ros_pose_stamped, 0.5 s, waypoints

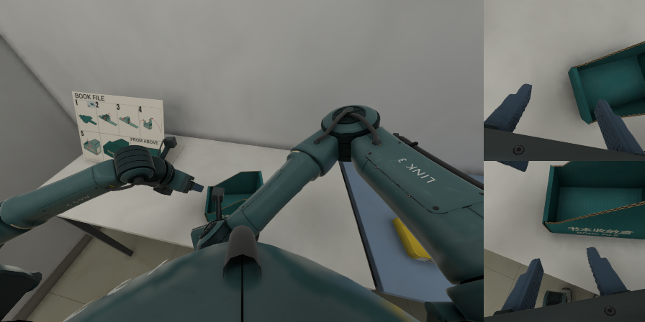R 296 70 123, 50 18 -85, 34 -94 0, 55. L 416 171 161, 43 -19 -88, -42 -91 0, 79. Base. Head 0 46. Camera 110 0 578, 70 0 -72, 0 -100 0
right_pose: {position: {x: 0.2957, y: 0.0699, z: 0.1233}, orientation: {x: -0.946, y: -0.168, z: -0.272, w: 0.047}}
right_gripper: {position: 0.0554}
left_pose: {position: {x: 0.4158, y: 0.1712, z: 0.1614}, orientation: {x: 0.948, y: -0.207, z: 0.236, w: 0.050}}
left_gripper: {position: 0.0795}
base: {forward: 0.0000, left: 0.0000, turn_left: 0.000}
head: {pan: 0.002, tilt: 0.798}

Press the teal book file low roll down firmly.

right_pose: {position: {x: 0.2959, y: 0.0699, z: 0.1228}, orientation: {x: -0.947, y: -0.168, z: -0.272, w: 0.047}}
left_pose: {position: {x: 0.4148, y: 0.1722, z: 0.1629}, orientation: {x: 0.946, y: -0.213, z: 0.241, w: 0.051}}
